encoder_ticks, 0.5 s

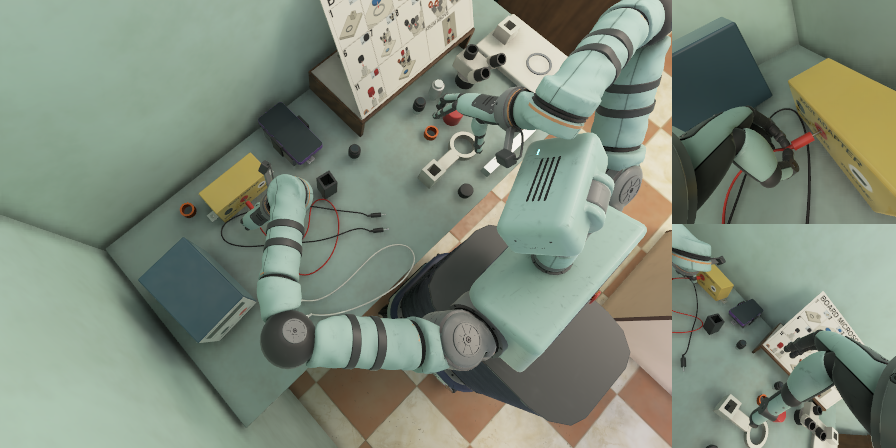R joints 157 57 -74 112 -115 121 -131, 404 -27 312, 0 0 -100, 100 0 0, 81, tips 13 -10 103, 18 89 104, 3 90 105. L joints 122 76 -106 103 -137 97 -57, 633 329 37, 38 -17 -91, -2 -98 18, 0, tips 15 -30 91, 16 -44 92, 5 -37 57. Torso joints 92. Base. Camera 307 381 940, 18 -19 -96, -68 -73 1
3837,2694,1203,3322,743,3428,557,81,13,-10,103,18,89,104,3,90,105,3436,2918,845,3218,492,3157,1395,0,15,-30,91,16,-44,92,5,-37,57,92,0,0,2048

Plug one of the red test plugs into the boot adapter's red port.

3836,2694,1203,3322,743,3428,556,81,13,-10,103,18,89,104,3,90,105,3434,2911,847,3205,495,3153,1391,0,15,-33,89,16,-40,91,5,-37,57,92,0,0,2048
